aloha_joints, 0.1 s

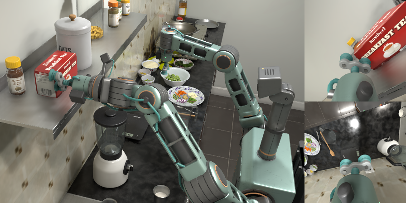R joints 153 7 -6 64 70 -86 -79, 525 -413 459, 0 0 -100, 0 100 0, 40. L joints 147 30 76 54 49 7 51, 690 328 773, 100 3 1, 2 -44 -90, 0. Torso joints 678. Camera 264 1067 1257, 17 -82 -55, -97 -25 6
[2.570, 0.522, 1.326, 0.936, 0.862, 0.130, 0.892, 0.00, 2.673, 0.126, -0.112, 1.112, 1.224, -1.506, -1.381, 1.00, 0.678]

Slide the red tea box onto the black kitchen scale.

[2.597, 0.553, 1.338, 1.012, 0.892, 0.149, 0.923, 1.00, 2.677, 0.127, -0.110, 1.115, 1.227, -1.504, -1.381, 1.00, 0.678]
